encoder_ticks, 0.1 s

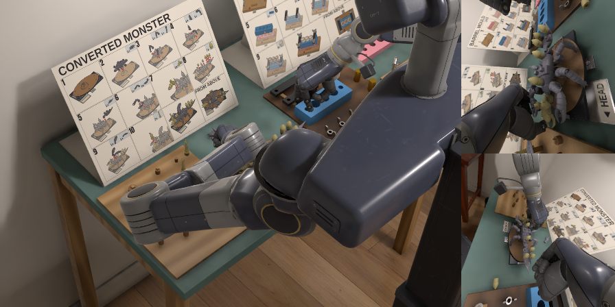R joints 75 74 -104 102 95 -49 -41, 429 -226 116, 0 0 -100, 50 86 0, 0, tips 21 44 80, 17 47 124, 7 44 75, -10 40 67, -22 38 60. L joints 23 56 -107 89 13 -54 34, 491 -10 28, 33 26 -91, -60 80 0, 11, tips 15 -28 124, 15 -65 125, 6 -43 74, -10 -40 66, -21 -39 60. Torso joints 648. Base. Camera -402 787 1345, 50 -46 -73, -66 -75 1
2907,2893,861,3204,3129,1493,1583,0,21,44,80,17,47,124,7,44,75,-10,40,67,-22,38,60,2306,2689,835,3061,2195,1433,2432,11,15,-28,124,15,-65,125,6,-43,74,-10,-40,66,-21,-39,60,648,0,0,2048

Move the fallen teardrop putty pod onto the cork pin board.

2907,2892,860,3204,3129,1493,1583,0,21,44,80,17,47,125,7,44,74,-10,40,67,-22,39,60,2305,2676,830,3044,2180,1447,2436,11,15,-28,124,15,-65,125,6,-43,74,-10,-40,67,-21,-39,59,648,0,0,2048
